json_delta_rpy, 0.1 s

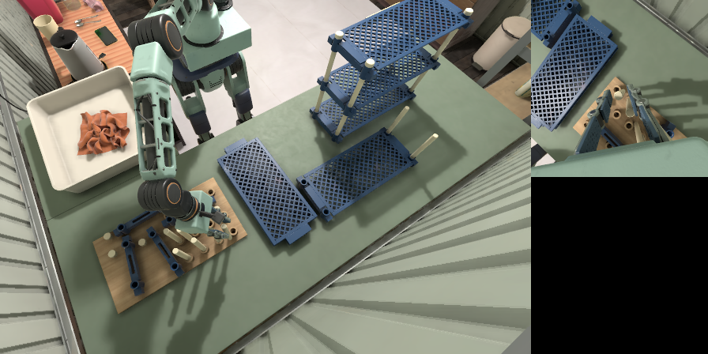R 667 -282 954, 20 28 -94, 81 -58 0, 35. Base. Camera 888 -284 1738, -34 23 -91, 53 84 1

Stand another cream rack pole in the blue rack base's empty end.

{"arm": {"grip": 0.00}}
